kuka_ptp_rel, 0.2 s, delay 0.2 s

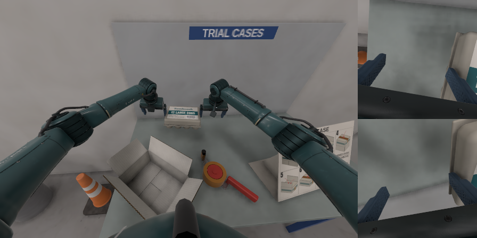R joints 73 17 -62 58 49 -84 37, 670 -158 207, 35 -6 -93, 5 100 -5, 107. L joints 77 19 -72 56 -121 77 34, 679 166 205, 37 3 -93, -2 -100 -4, 108. Torso joints 447. Base. Camera 117 4 608, 79 3 -62, 4 -100 0

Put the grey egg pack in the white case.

R: PTP_REL {A1 1.74, A2 -0.42, A3 0.74, A4 -0.48, A5 0.43, A6 -1.78, A7 -0.47}
R: GRIP(109.7)
L: PTP_REL {A1 1.76, A2 -0.25, A3 0.49, A4 -0.29, A5 0.74, A6 1.75, A7 -0.36}
L: GRIP(109.9)
